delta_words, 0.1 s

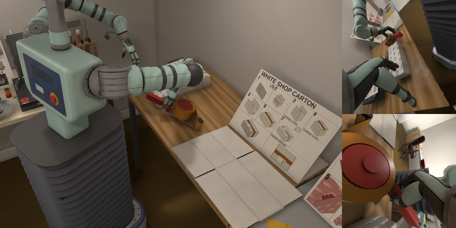R -23 920 1192, -42 90 14, -31 0 -95, 15, tips 14 25 104, 17 53 105, 4 52 105. L -225 840 1471, -11 99 10, -76 -14 64, 81, tips 13 10 103, 18 -89 104, 3 -90 105. Base. Camera 997, 0 64 77, 100 0 0

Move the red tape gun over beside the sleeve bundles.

R left 4 down 8 near 9 ccw 12 tipright 3 close 15t499537479i499475488m500488495 L right 0 tipaway 0t500500500i500499500m500501500 B500500500
